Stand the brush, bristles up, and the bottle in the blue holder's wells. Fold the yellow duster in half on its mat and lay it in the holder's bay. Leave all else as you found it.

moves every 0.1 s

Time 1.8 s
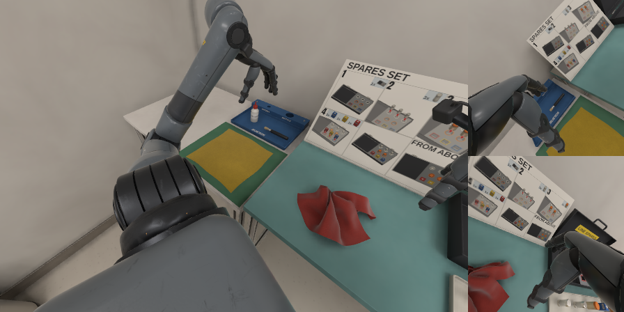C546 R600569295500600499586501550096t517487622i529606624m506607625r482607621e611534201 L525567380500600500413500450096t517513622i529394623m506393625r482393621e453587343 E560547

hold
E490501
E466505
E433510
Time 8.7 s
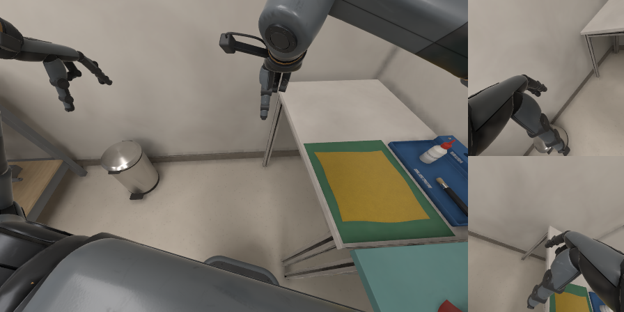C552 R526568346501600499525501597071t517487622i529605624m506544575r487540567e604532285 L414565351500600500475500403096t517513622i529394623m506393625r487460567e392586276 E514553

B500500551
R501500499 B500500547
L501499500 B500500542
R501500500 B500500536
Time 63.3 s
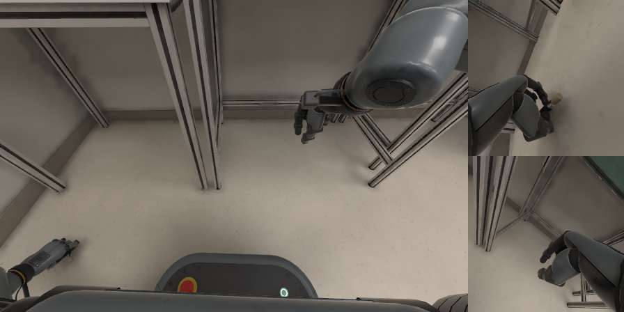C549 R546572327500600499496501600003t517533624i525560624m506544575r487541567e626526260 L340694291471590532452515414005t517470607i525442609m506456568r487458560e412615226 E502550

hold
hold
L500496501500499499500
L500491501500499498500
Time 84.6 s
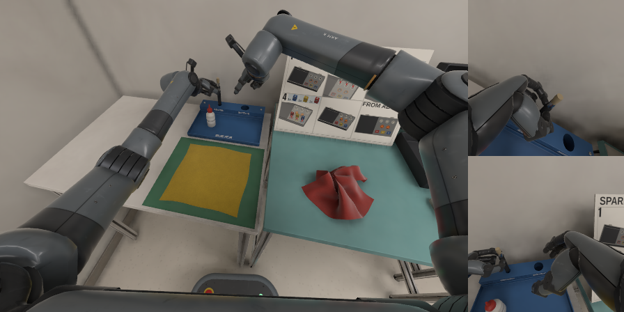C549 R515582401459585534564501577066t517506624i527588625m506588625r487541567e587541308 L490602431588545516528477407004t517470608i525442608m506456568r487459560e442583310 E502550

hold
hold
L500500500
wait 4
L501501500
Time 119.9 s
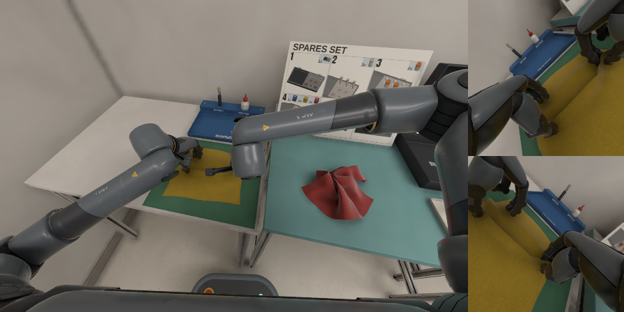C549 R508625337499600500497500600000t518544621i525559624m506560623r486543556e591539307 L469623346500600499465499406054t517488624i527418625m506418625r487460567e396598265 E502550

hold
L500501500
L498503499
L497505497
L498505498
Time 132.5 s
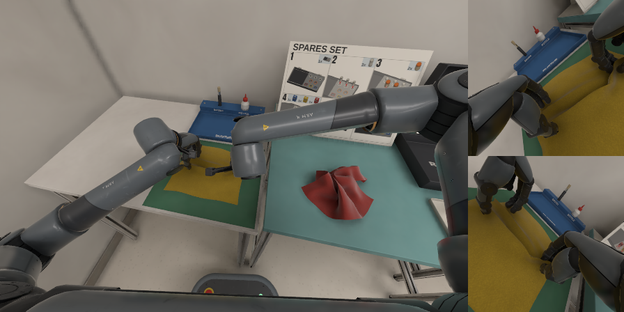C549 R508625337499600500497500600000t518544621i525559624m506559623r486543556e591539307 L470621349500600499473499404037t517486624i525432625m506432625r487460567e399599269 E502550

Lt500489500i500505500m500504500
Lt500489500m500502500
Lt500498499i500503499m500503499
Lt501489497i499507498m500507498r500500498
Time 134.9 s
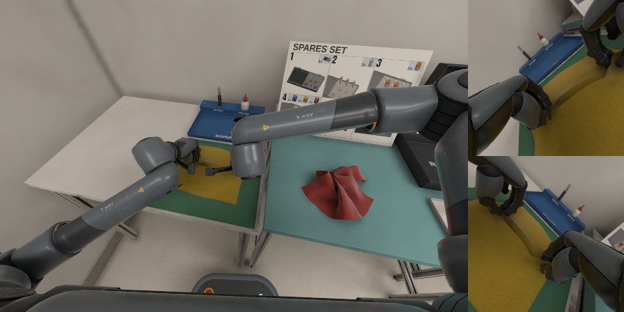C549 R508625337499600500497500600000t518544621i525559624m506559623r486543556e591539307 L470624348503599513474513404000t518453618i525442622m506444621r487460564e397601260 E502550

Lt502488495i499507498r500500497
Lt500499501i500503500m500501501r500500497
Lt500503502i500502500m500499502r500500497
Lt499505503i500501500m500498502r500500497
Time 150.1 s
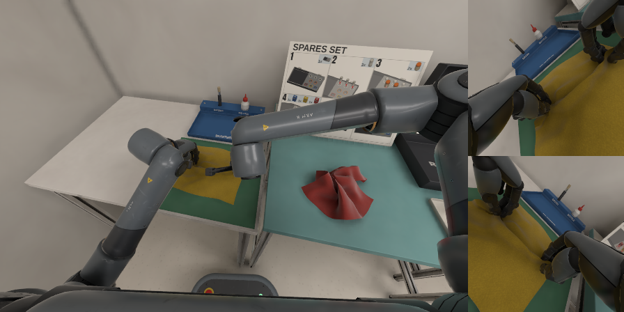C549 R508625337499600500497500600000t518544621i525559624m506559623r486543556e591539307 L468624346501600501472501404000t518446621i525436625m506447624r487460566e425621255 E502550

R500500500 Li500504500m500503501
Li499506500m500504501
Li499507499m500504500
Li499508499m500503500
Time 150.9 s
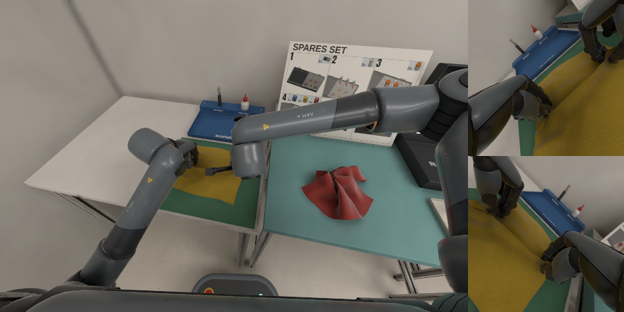C549 R508624337499600500497500600000t518543621i525559624m506559623r486543556e591539307 L468624346501600501472501404000t518449622i525440625m506454624r487460565e425621255 E502550

R500493501498500500500 Lt503475488i499518493m500514492r500500497
R499490501497500500500 Lm500512492r500500497
R498487501497500500500 L500503499r500500497
R498486501496500501500 Lt503478488m500506496r500500497
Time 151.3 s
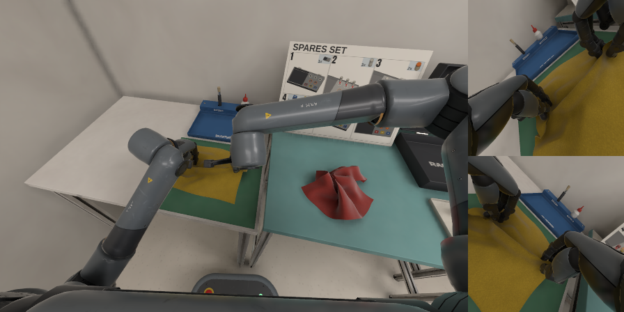C549 R507620337499600496497504600000t518543621i525559624m506559623r486543556e591537306 L468624346501600501472501404000t517446621i525440626m506460620r487460561e425621255 E502550

R498485502496501501500 Lr500500497
R497484503497500500500
R496485503497500500500 Lr500499498
R497487502497500501500 Lr500499498
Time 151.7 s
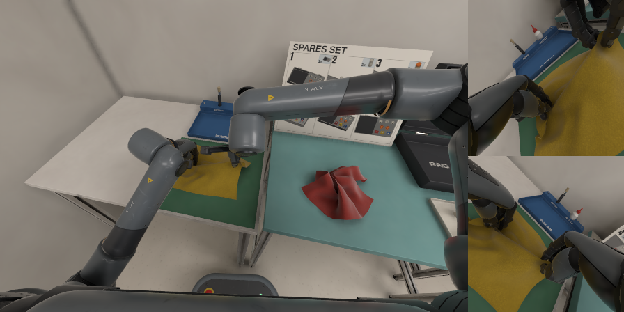C549 R506613338498600491498509600000t518543621i525559624m506559623r486543556e592534305 L468624346501600501472501404000t517446621i525440626m506460620r487459558e425621255 E502550

R498491502
R499494502 Lr500499499
hold
Lr500499499
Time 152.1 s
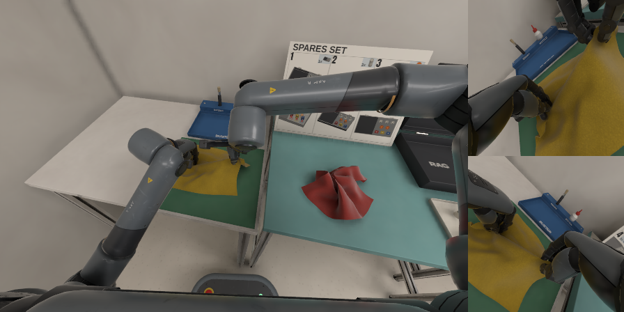C549 R506611338498599490497510599000t518543621i525559624m506559623r486543556e592533305 L468624346501600501472501404000t517446621i525440625m506460620r486458557e425621255 E502550

hold
hold
L500497500t503480489i499518493m500505497
L500491500t501496497i499507497m500492502r500501503
R500496500499500500500 L503486500500501500500t500523503i501491499m500474505r500502506
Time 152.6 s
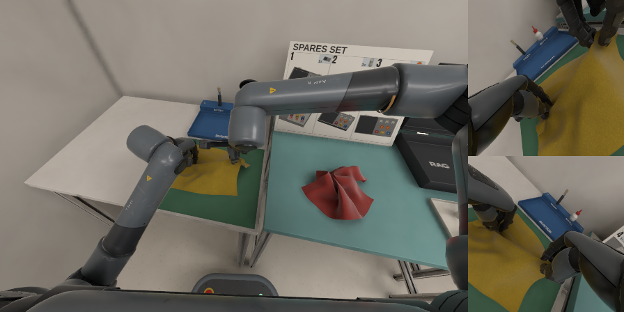C549 R506611338498599490497510599000t518543621i525559624m506559623r486543556e592533305 L468622346500600500472500404000t518447621i525438625m506458620r487458558e425621256 E502550

R499491500498500500500 L505485499500502500500t498541503i502479500m500459505r500502507
R499488501498500500500 L506488499499503501500t498540504i502482500r500502507
R499487501497501501500 L505491500t499526500i501487500m500480500r500500505
R499487501497500501500 L503496500
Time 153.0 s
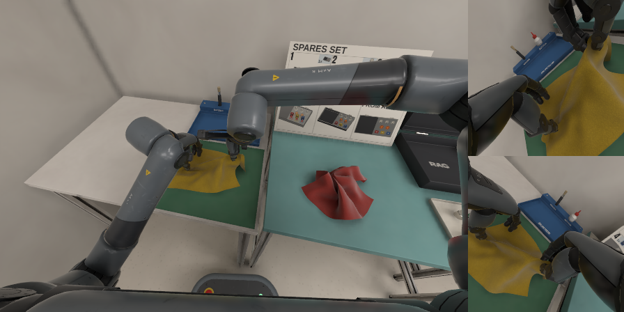C549 R505605339497599486498514599000t518543621i525559624m506559623r486543556e593532304 L470617345500600500469500405052t517487624i527419625m506418625r487460566e426620260 E502550

R499488501497500501500 L502498500500501500500t500504499
R499489501
R499491501498500500500
R500495500
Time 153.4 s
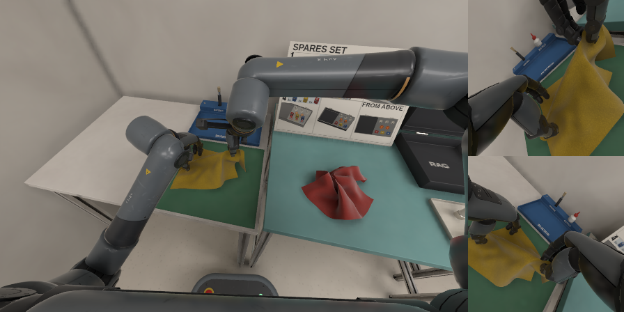C549 R505601339496598483498517598000t518543621i525559624m506559623r486543556e593531304 L471617345500600500468499405056t517489623i527418625m506417625r487460567e426620261 E502550

hold
R500500500
hold
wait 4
L500500500500500499500t500498500m500501500
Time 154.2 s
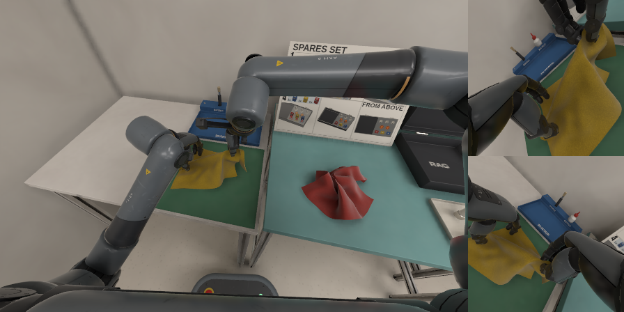C549 R505601339497598483498517598000t518543621i525559624m506559623r486543556e593531303 L471617345500600500468499405056t517489623i527418625m506417625r487460567e426620261 E502550

L500500500499499496500t500494500i500504500m500505500
L499500500498499492500
L499501500498498488500i500505500m500505500
L499501500497498486500t501494499i500503499m500503499r500500499
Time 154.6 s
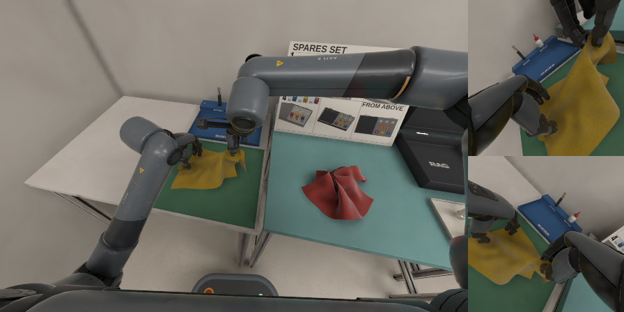C549 R505601339497598483498517598000t518543621i525559624m506559623r486543556e593531303 L471617345511599497470501405046t517484624i526422625m506422625r487460567e428621258 E502550

L499501499497498486500t500499500m500501500r500501500
L500501500497498486500t500501500r500501500
L501503499497498486500r500500501
L501505499497498486500r500499500
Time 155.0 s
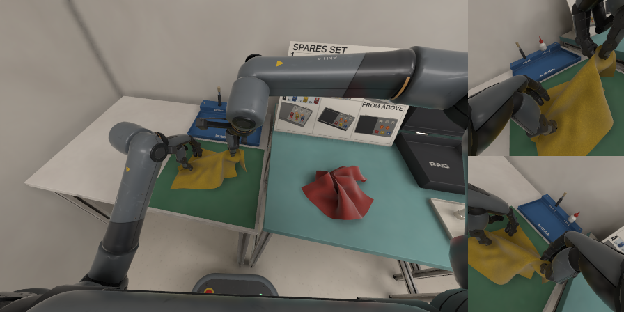C549 R505601339497598483498517598000t518543621i525559624m506559623r486543556e593531303 L472617345532594493473502404043t517483623i526424624m506423625r487460567e432624254 E502550

L501506498497498488500
L502505498497498490500
hold
hold
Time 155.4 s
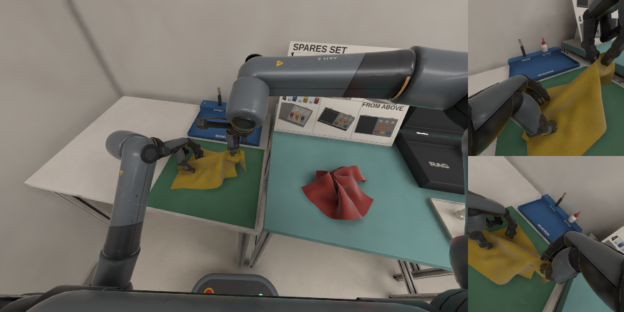C549 R505601339497598483498517598000t518543621i525559624m506559623r486543556e593531304 L473619344546588490476502403044t517483623i526424624m506423625r487459567e435625251 E502550

L500500500500500500500
hold
Lt500497500i500502500m500503500
L501501500t500495500i500504500m500505500
L501502500m500505500
L501502500t500496500i500504500m500505500
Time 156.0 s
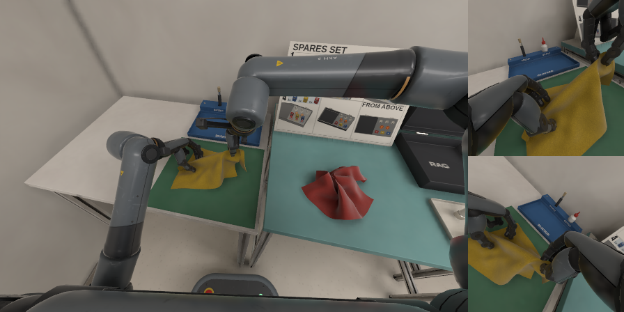C549 R505601339497598483498517598000t518543621i525559624m506559623r486543556e593531303 L473620345546588490476502403036t517479623i526427624m506427625r487459567e435625251 E502550

L501502500t500497500i500503500m500505500
Lt500497500i500503500m500505500
Lt500497500i500503501m500505500
Lt500496500i500503501m500505500
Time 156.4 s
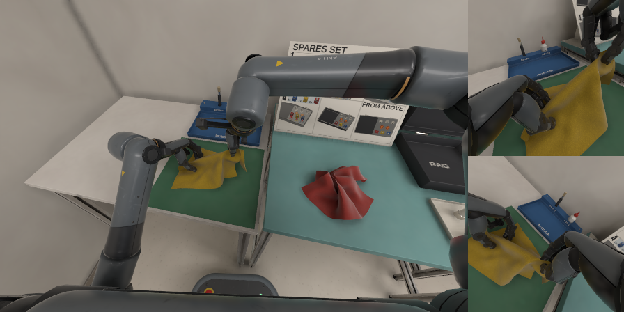C549 R505601339497598483498517598000t518543621i525559624m506559623r486543556e593531303 L473620345546588490476502403028t517476623i526431624m506433625r487459567e435625250 E502550

Lt500496500i500504500m500505500
Lt500496500i499506500m500505500
Lt500496500i499506500m500505500
Lt500496500i499506500m500506500
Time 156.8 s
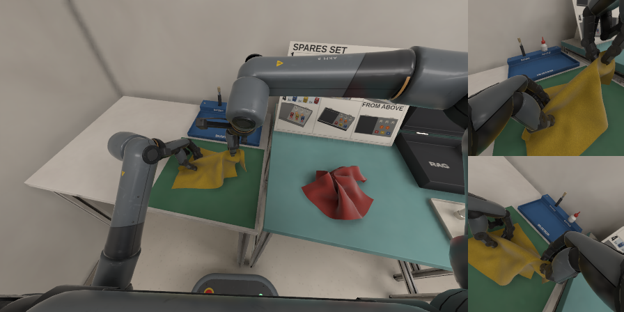C549 R505601339497598483498517598000t518543621i525559624m506559623r486543556e593531303 L473620345546588490476502403017t517471623i525437625m506440625r487459567e435625250 E502550

Lt500496500i499506500m500506500
Lt500496500i499506500m500506500
Lt500496500i499506499m500506499
Lt500496500i499507499m500506499
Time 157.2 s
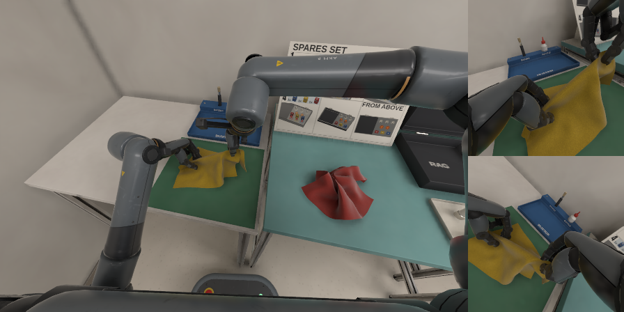C549 R505601339497598483498517598000t518543621i525559624m506559623r486543556e593531303 L473620345546588490476502403005t517467624i524444625m506447625r487459567e435625250 E502550

Lt500496500i499506500m500505500
Lt500495500m500504500
Lt500494500i500505499
hold
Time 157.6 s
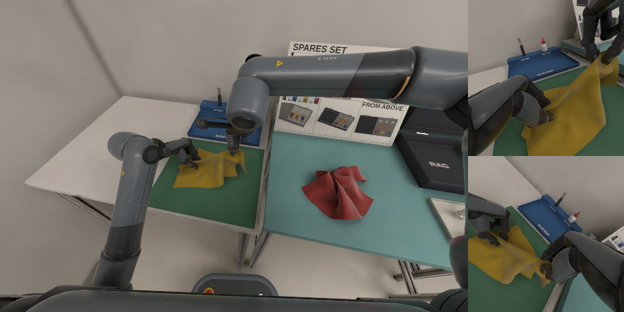C549 R505601339497598483498517598000t518543621i525559624m506559623r486543556e593531303 L473620345546588490476502403000t517465625i524448625m506451625r487459567e435625250 E502550

Lt501485495i499509497m500508496r500500499
Lt503474490i499515494m500513493r500500497
Lt504466484i498519491m500516490
Lr500500497
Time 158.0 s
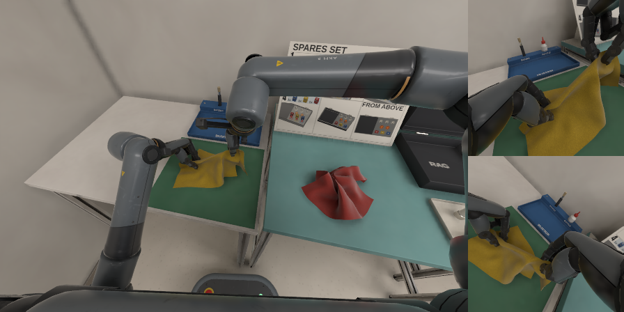C549 R505601339497598483498517598000t518543621i525559624m506559623r486543556e593531303 L473620345546588490476502403000t517464624i524449625m506451625r487459564e435625250 E502550

Lr500500497
Lt504467485r500500497
Lr500500497
Lr500500497
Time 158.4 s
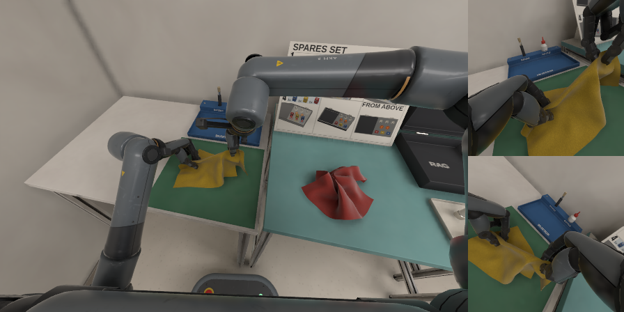C549 R505601339497598483498517598000t518543621i525559624m506559623r486543556e593531303 L473620345546588490476502403000t516464624i524449625m506452625r487459561e435625250 E502550

hold
L500499499r500499498
R501499500 L500495500499501502500r500499498
R502498499499500501500 L499491500498502505500
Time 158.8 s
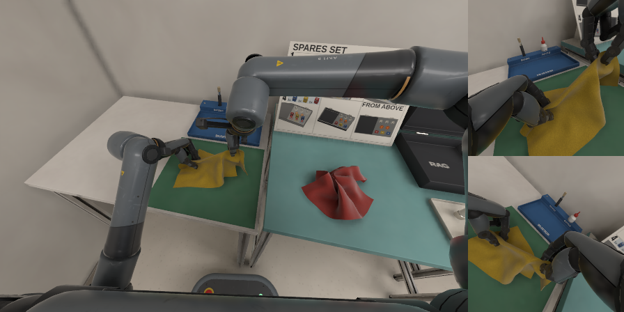C549 R505601339497598483498517598000t518543621i525559624m506559623r486543556e593531303 L473619345545589490475501403000t516464624i524449625m506452625r487458558e435625252 E502550

R503498499498500501500 L498487500497503507500r500499499
R504497499497499501500 L498483501497504509500
R504496499497499501500 L498479501496505512500
R503497499497500501500 L499477501495505513500e482483537
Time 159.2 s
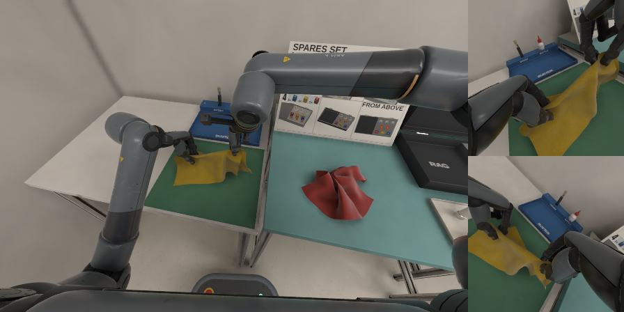C549 R506600338495598479497521598000t518543621i525559624m506559623r486543556e595531302 L472612344531594483470493405000t516464624i524449625m506452625r486458557e431621263 E502550

R503497498496500501500 L500477501495505513500e476478537
R502496499496499500500 L499477500496505513500e476475535
R502496499497499500500 L499477500496506513500e479472534
R502497499497500501500 L500478500495505512500e483471532
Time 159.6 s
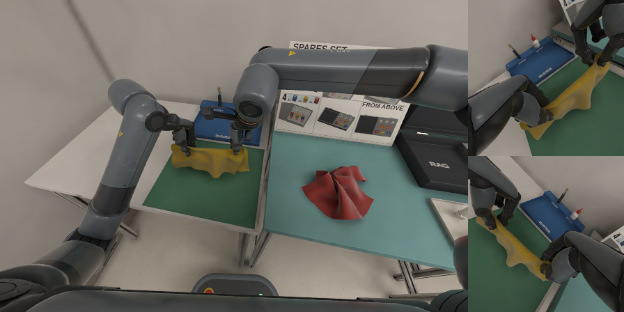C549 R507598338495596474496526596000t518543621i525559624m506559623r486543556e596531302 L471603344510596475465480409000t516464624i524449625m506452625r486458557e421610278 E502550

R501497499497500501500 L501480500496504510500e486472527
L501484500497504509500e489476521
R500498499498500500500 L500490500498503506500e491482514
L500494500499502503500e492488508
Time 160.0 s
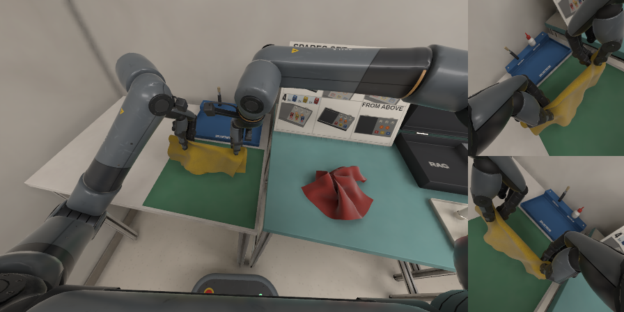C549 R507597337494595470496529595000t518543621i525559624m506559623r486543556e597531301 L471596344495595470463470412000t516464624i524449625m506452625r486458557e416600288 E502550

Le496494504
hold
L500500500500500500500
hold
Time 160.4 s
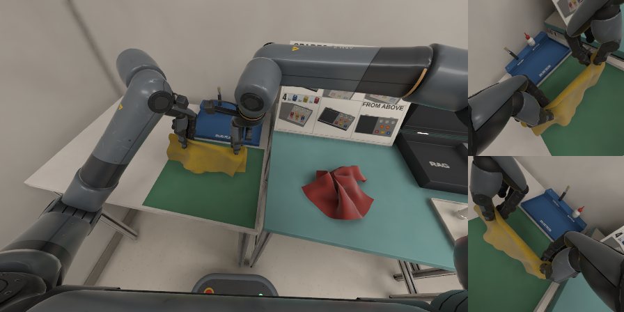C549 R507597337494595470496530595000t518543621i525559624m506559623r486543556e597531301 L471595344494595469463469412000t516464624i524449625m506452625r486458557e415598289 E502550

hold
hold
hold
hold
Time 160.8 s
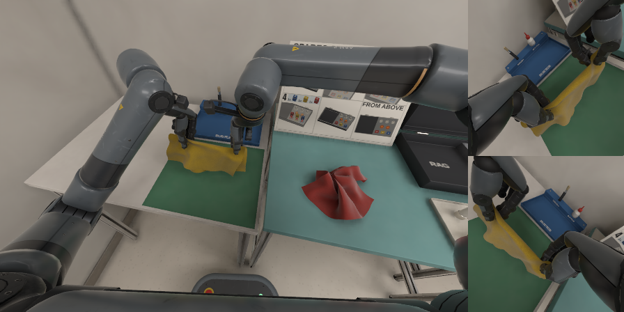C549 R507597337494595470496530595000t518543621i525559624m506559623r486543556e597531301 L471595344494595470463469412000t516464624i524449625m506452625r486458557e415598289 E502550

hold
hold
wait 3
R501504502 L500503501e496498498
R502509504501499500500 L501509504e491496496
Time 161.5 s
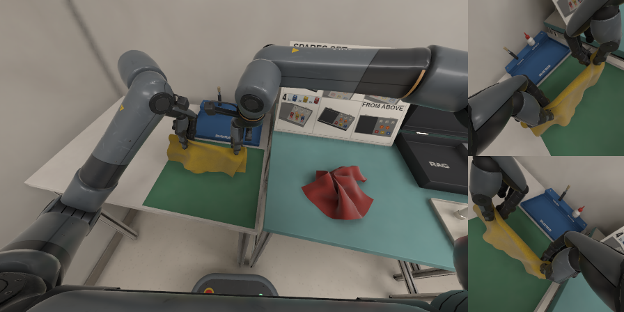C549 R508598338494595470495530595000t518543621i525559624m506559623r486543556e597532302 L471597344494595470463469412000t516464624i524449625m506452625r486458557e414598289 E502550

R502517508502499500500 L501517508502500500500e485492494
R503523512503500500500 L502523511503500499500e480489493
R504528515504500499500 L503528515505500499500e479488492
R504530517506500498500 L503530517506500499500e485494491
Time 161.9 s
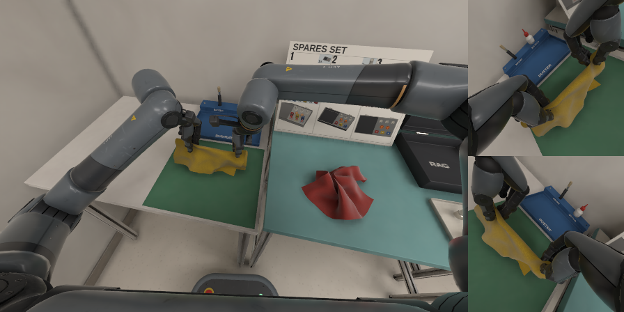C549 R509609343495597475495525597000t518543621i525559624m506559623r486543556e596535303 L473607350494597475463474411000t516464624i524449625m506452625r486458557e407594286 E502550

R504530519508500499500 L503530518507500498500e494503490
R505527520508501499500 L503528519508500498500
R505522521507501499500 L504523521508500498500
R505518522507500499500 L504519522507500498500
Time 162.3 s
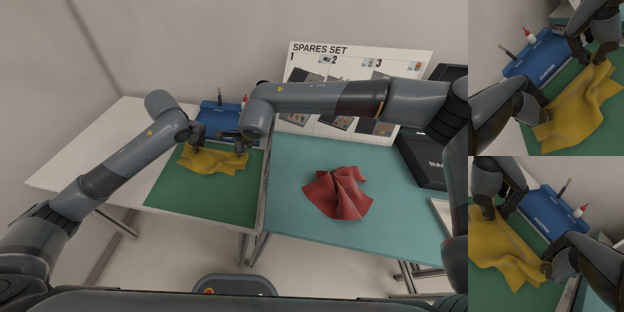C549 R511620353496599485495514599000t518544621i525559624m506559623r486543556e594540305 L474619359497599485462485409000t516464624i524449625m506452625r486458557e406596283 E502550

R505514522507500498500 L504515521507500499500
R504511520506500499500 L504511520506500499500
R504508515504500499500 L503508515504500499500
R503506509 L502505510503500499500
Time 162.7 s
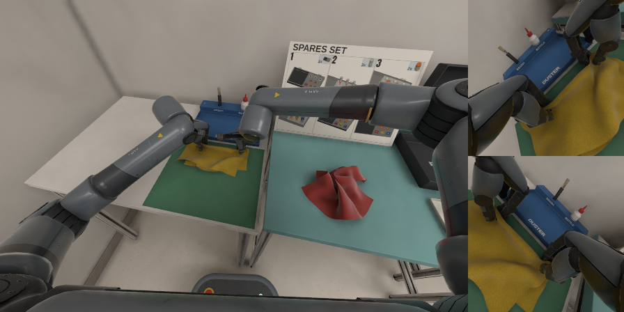C549 R512624360498600492495508600000t518544621i525559624m506559623r486543556e592543306 L476623367498600491462491408000t516464624i524449625m506452625r486458557e409597285 E502550

R501504505502501500500 L500503505
hold
hold
hold
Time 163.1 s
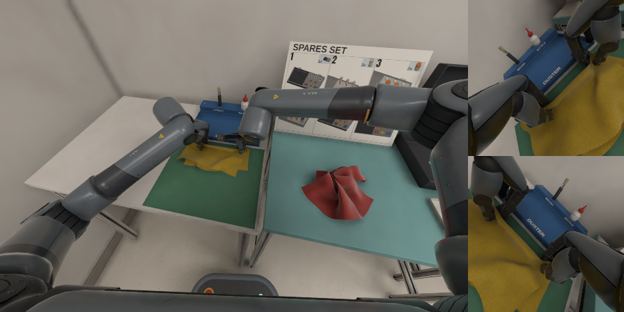C549 R512625361498600494496506600000t518544621i525559624m506559623r486543556e592543307 L476624367499600493462493408000t516464624i524449625m506452625r486458557e409598284 E502550

R501499501494502500500 L499499501499500495500
R501499503488504501500 L498499501498500490500
R500499503486504502500 L497500500498500488500
R500499503486504502500 L497500500498500488500
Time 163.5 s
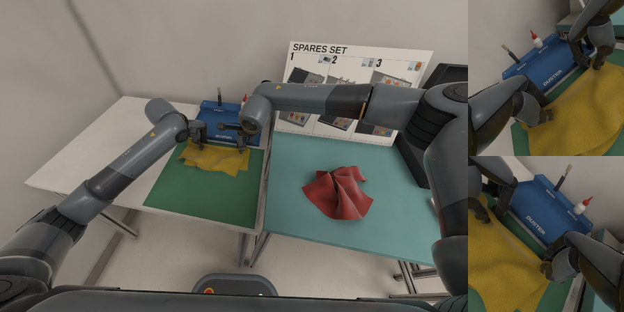C549 R512624361496597477501523597000t518544621i525559624m506559623r486543556e590545307 L476623368513599490461496408000t516464624i524449625m506452625r486458557e408599282 E502550

R500499503487504501500 L498499500498500488500
R500500502488504501500 L498499500497500489500
R500500501492503501500 L499500500498500493500
L500500500
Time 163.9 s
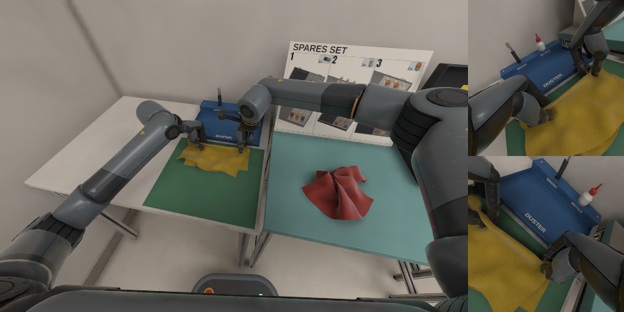C550 R512624362493593463505537593000t518543621i525559624m506559623r486543556e587548309 L476623367526596487461498408000t516464624i524449625m506452625r486458557e407601278 E502550

hold
hold
Rt498501499
Rt494479503
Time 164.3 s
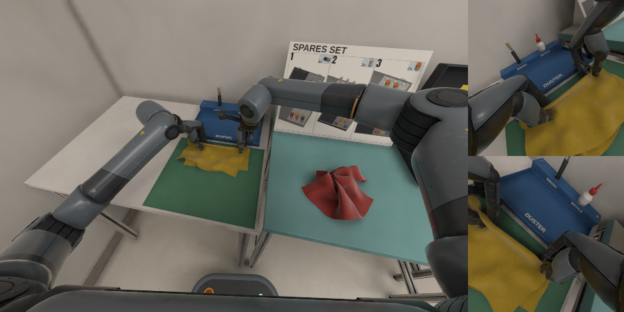C549 R512624362493593463505537593000t518540622i524556624m506557622r486543556e587548309 L476623368525596487461498408000t516464624i524449625m506452625r486458557e407601279 E502550

Rt493476503
Rt494475502
Rt495477500
Rt497482499i500499500
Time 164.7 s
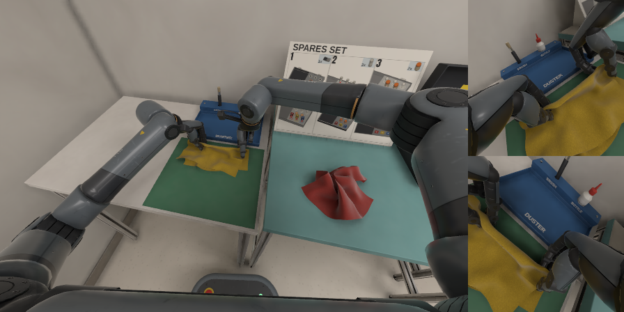C549 R512624362493593463505537593021t510509624i523544618m506550618r486543556e587548309 L476623368525596487461498408000t516464624i524449625m506452625r486458557e407601279 E502550

Rt498487498
Rt499492499
hold
hold
hold
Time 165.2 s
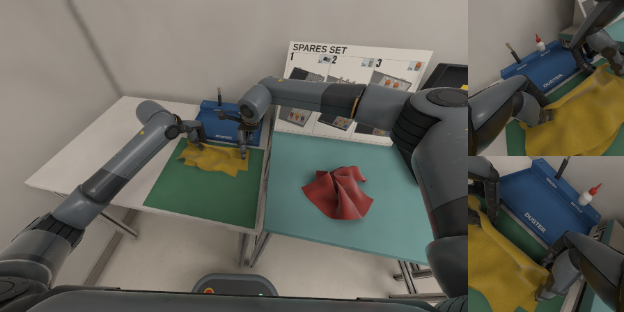C549 R512624362493593463505537593032t508498623i523544619m506550618r486543556e587548309 L476623368525596487461498408000t516464624i524449625m506452625r486458557e407601279 E502550

R499500500505503499500
R497501501511507497500
R497501501513509496500
R497501501513509495500
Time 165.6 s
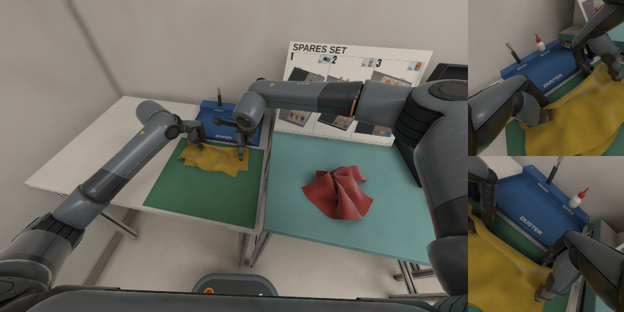C549 R511625363494598479517522596032t508498623i523543619m506550618r486543556e586545309 L476623368525596487461498408000t516464624i524449625m506452625r486458557e407601279 E502550

R497501501513508495500
R497501501512508496500
R496501501512509496500
R496501500512508496500
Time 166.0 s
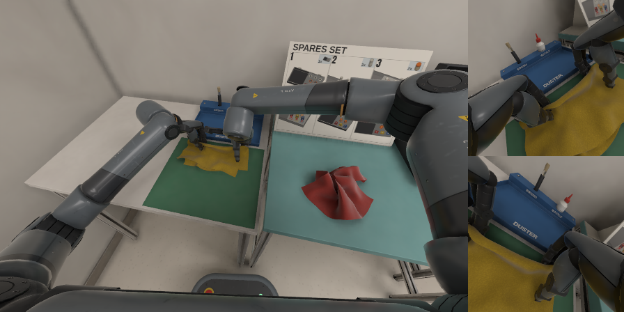C549 R510625364499600498530502595032t508498623i523543619m506550618r486543556e581542311 L476623368525596487461498408000t516464624i524449625m506452625r486458557e407601279 E502550

R498500500508505497500
hold
R500501500500500500500
hold
